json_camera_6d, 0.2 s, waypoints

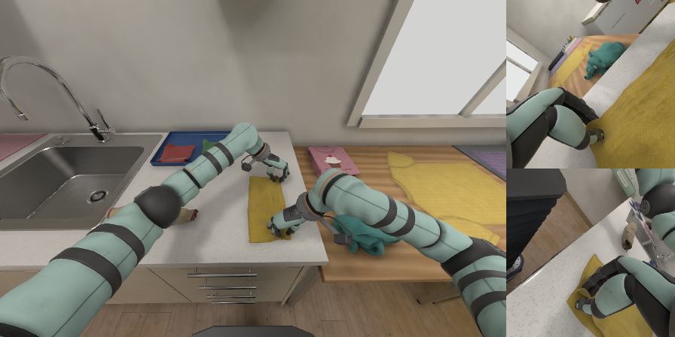R 82 174 459, 7 66 75, -100 5 5, 14, tips 13 26 105, 17 51 105, 3 53 105. L 86 40 603, 7 73 68, -100 5 5, 10, tips 12 -29 104, 17 -49 104, 3 -54 106. Base. Head 0 35. Camera 1365, 0 -73 -68
{"right": {"position": [0.082, 0.174, 0.459], "rotation": [0.003, 0.749, -0.663, -0.998, 0.047, 0.049], "gripper": 0.014, "thumb": [0.013, 0.026, 0.105], "index": [0.017, 0.051, 0.105], "middle": [0.003, 0.053, 0.105]}, "left": {"position": [0.086, 0.040, 0.603], "rotation": [-0.006, 0.678, -0.735, -0.997, 0.048, 0.053], "gripper": 0.010, "thumb": [0.012, -0.029, 0.104], "index": [0.017, -0.049, 0.104], "middle": [0.003, -0.054, 0.106]}, "base": [0.000, 0.000, 0.000], "head": [0.000, 0.611]}

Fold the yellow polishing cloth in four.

{"right": {"position": [0.084, 0.175, 0.460], "rotation": [0.002, 0.751, -0.661, -0.998, 0.043, 0.046], "gripper": 0.022, "thumb": [0.013, 0.023, 0.105], "index": [0.018, 0.059, 0.105], "middle": [0.003, 0.056, 0.105]}, "left": {"position": [0.089, 0.040, 0.603], "rotation": [-0.007, 0.679, -0.734, -0.998, 0.039, 0.046], "gripper": 0.019, "thumb": [0.012, -0.023, 0.105], "index": [0.017, -0.055, 0.106], "middle": [0.003, -0.056, 0.106]}, "base": [0.000, 0.000, 0.000], "head": [0.001, 0.611]}
